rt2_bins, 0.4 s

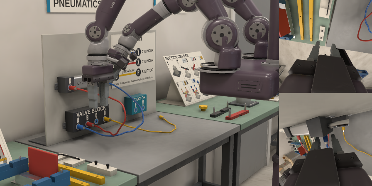R 606 42 229, 28 46 -84, -8 -87 -49, 39. L 388 367 215, 0 0 -100, -7 -100 0, 39. Base. Camera -421 1400 488, 53 -83 -18, -84 -54 0

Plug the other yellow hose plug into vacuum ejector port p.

0 114 109 135 121 128 128 148 129 128 128 128 128 128 148 128 128 128
